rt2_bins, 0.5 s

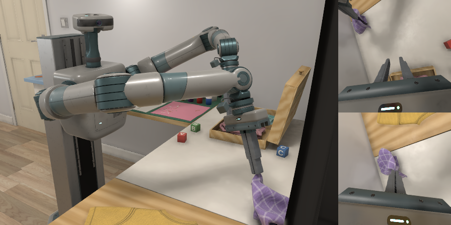R 805 -139 114, 36 -16 -92, -84 38 -39, 2. L 639 134 161, 26 -26 -93, -94 13 -30, 34. Base. Camera 980 -897 549, -49 80 -33, 85 52 -1

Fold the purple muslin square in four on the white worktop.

0 107 130 173 127 124 153 253 128 128 128 128 128 128 187 128 128 128
